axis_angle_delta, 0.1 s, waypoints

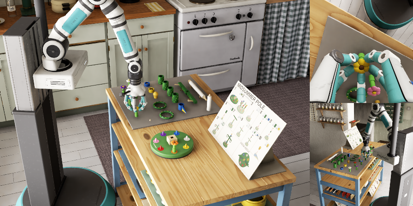R 448 33 864, 0 0 -100, 5 100 0, 30, tips 0 -23 146, 22 -7 146, 14 18 146, -14 19 146, -22 -7 146. Base. Camera 740 -1981 2073, -8 86 -50, 100 9 -1

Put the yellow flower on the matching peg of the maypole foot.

position: 0.0 0.0 0.0; rotation: 0.28 -0.39 0.88 0.5; gripper: 1.5; thumb: 0.0 0.8 -0.3; index: -1.0 0.3 -0.4; middle: -0.7 -0.9 -0.5; ring: 0.7 -0.9 -0.4; little: 0.9 0.3 -0.4
base: 0.0 0.1 0.0
